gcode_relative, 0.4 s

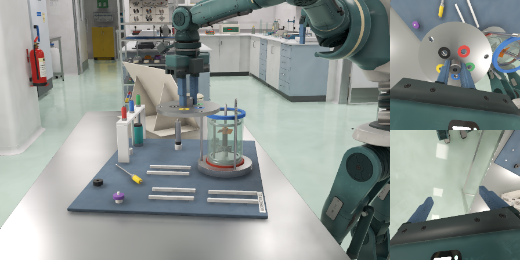R 407 -88 378, 0 0 -100, 0 100 0, 110. L 166 618 258, 0 0 -100, 16 -99 0, 24. Base. Camera -744 1142 474, 83 -49 -27, -51 -86 0

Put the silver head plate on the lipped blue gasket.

T2 G91 G1 X34.3 Y-86.0 Z10.0 A0.0 B-0.3 C0.1 S1.9
